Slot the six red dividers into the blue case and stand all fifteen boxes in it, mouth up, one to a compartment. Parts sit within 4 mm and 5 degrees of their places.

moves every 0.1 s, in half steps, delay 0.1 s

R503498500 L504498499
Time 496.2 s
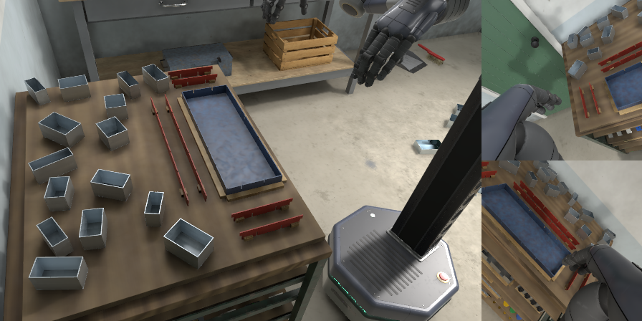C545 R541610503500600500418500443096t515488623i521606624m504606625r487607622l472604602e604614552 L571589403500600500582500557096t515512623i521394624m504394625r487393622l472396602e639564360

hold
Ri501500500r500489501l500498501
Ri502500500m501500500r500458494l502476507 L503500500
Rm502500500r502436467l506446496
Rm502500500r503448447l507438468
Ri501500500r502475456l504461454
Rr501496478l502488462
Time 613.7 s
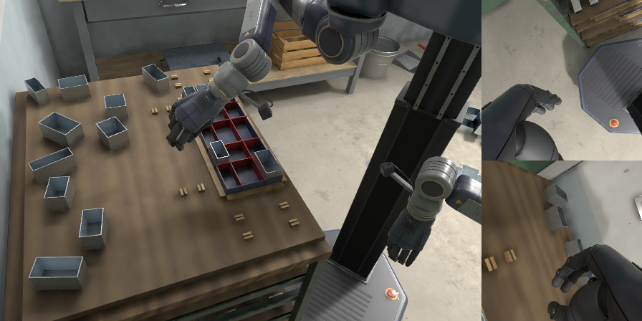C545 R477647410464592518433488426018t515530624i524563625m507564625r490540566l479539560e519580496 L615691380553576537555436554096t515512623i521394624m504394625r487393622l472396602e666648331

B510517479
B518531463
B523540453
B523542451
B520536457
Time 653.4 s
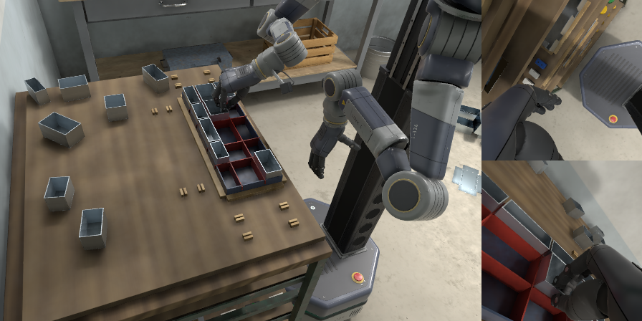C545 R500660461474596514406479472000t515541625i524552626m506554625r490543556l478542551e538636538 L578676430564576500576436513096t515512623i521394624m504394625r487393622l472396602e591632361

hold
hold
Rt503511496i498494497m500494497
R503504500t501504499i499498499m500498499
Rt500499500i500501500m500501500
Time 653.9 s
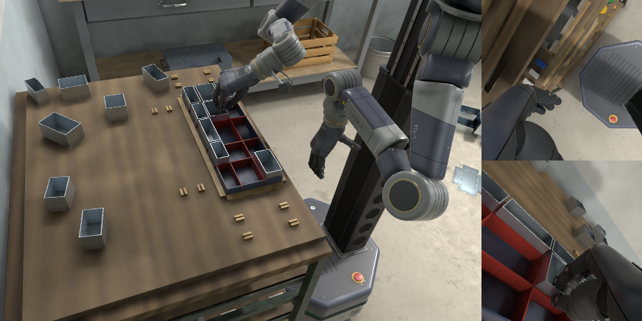C545 R500660461475596514406479472000t514542625i524552626m506554625r490543556l478542551e539636538 L578676430564576500576436512096t515512623i521394624m504394625r487393622l472396602e591632361

R501502501t500497500i500502500m500502500
R500500500t500496500i500503500m500503500
R500496500t501495500i500504500m500504500
R501480501t501488500i500510500m500508500r500498504l500499504
R497462503t502489500i500508500m500505500r500499503l500499503
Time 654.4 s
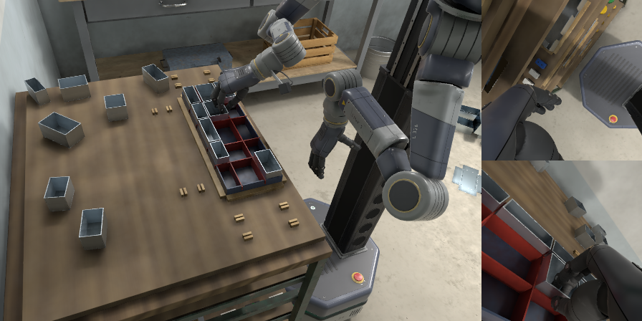C545 R500660461475596514406479472004t514538624i524556626m506558626r490543556l478542551e539637538 L578676430564576500576436513096t515512623i521394624m504394625r487393622l472396602e591632361

R468462510499498499500t501494500r500498507l501498506
R435470518497496497500i500501500r500499504l500500503
R413480524496496499500t500501500l500500503
R405486525496494499500r500500502l500500502
R404488526496494499500r500500502
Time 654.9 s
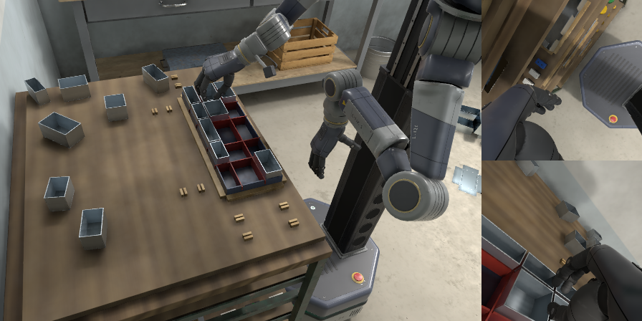C545 R487652464476596512407480470019t515529624i524563626m506563626r490541562l478540556e538635539 L578676430564576500576436512096t515512623i521394624m504394625r487393622l472396602e591632361

R404490526493496499500r500500502
R403492525493496499500r500500502l500500501e470472519
R403494525494496500500r500500502e463466517
R403494525496494499500
R404496526494494497500
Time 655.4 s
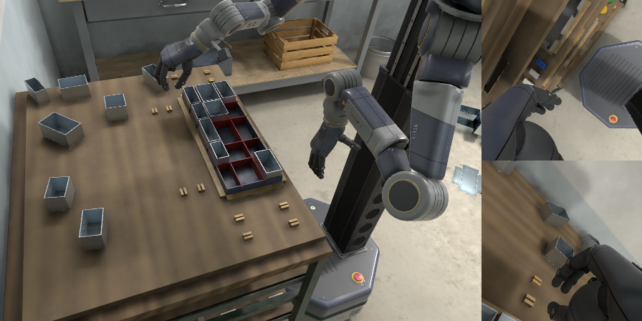C545 R460650471478597506408481467019t515530624i524563626m506563626r490540565l478540559e530628544 L578676430564576500576436513096t515512623i521394624m504394625r487393622l472396602e591632361

R405498525493496499500l501499501
R404500526494496500500e460464500
R403502525496496499500e455458498
R403504525496496499500
R404506524496494499500
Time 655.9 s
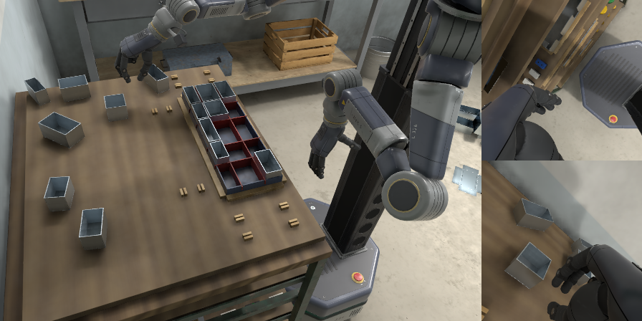C545 R433649478480598500409482463019t515530624i524563626m506563626r490540566l479539560e519618545 L578676431564576500576436513096t515512623i521394624m504394625r487393622l472396602e591632361

R405508525496494499500
R405512525496496499500
R408518525496496499500
R422522522497496497500
R442522516499498499500
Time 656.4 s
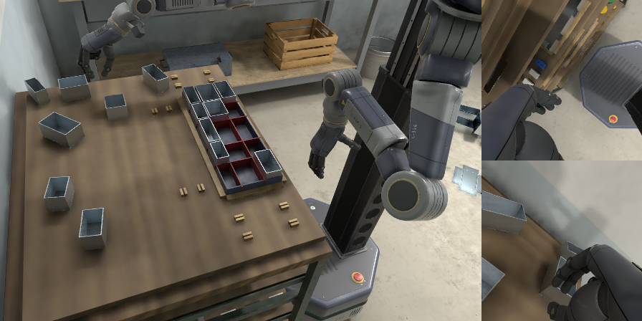C545 R406652485483598494410482460019t515530624i524563626m506563626r490540566l479539560e506608536 L578676431564576500576436513096t515512623i521394624m504394625r487393622l472396602e591632361

R470514507
R494506503
hold
R504500501500500500500
hold
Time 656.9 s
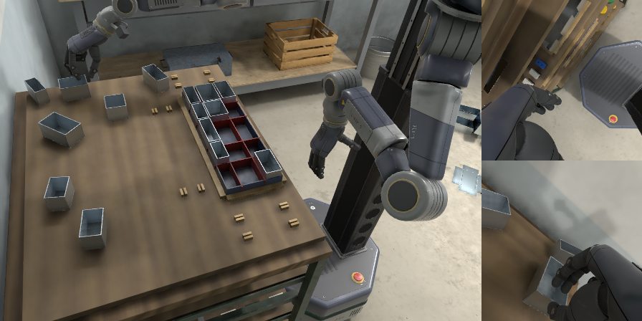C545 R397655487484598493410483459019t515530624i524563626m506563626r490540566l479539560e501605529 L578676431564576500576436513096t515512623i521394624m504394625r487393622l472396602e591632361

hold
hold
hold
R504496499
hold
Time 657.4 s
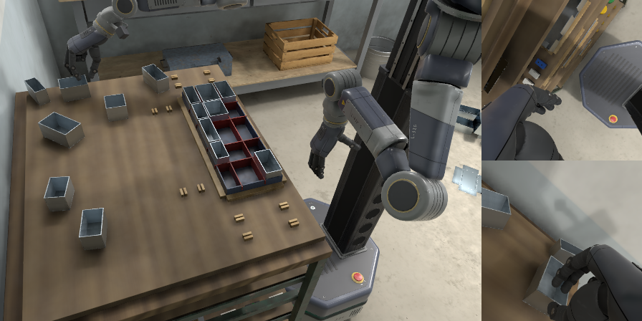C545 R397655487484598493410483459019t515530624i524563626m506563626r490540566l479539560e501606529 L578676431564576500576436513096t515512623i521394624m504394625r487393622l472396602e591632361

R504496499
hold
hold
hold
R504512501t500505500i500493500m500494500
R504524501
